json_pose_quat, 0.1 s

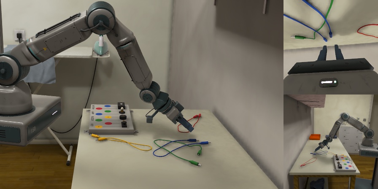R 716 209 66, 73 21 -65, -27 96 0, 26. Camera 747 -1270 605, -15 95 -27, 99 17 4
{"arm": {"position": [0.716, 0.209, 0.066], "rotation": [0.412, -0.124, 0.901, 0.057], "gripper": 0.026}}

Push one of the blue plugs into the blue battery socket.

{"arm": {"position": [0.718, 0.211, 0.046], "rotation": [0.412, -0.122, 0.901, 0.058]}}
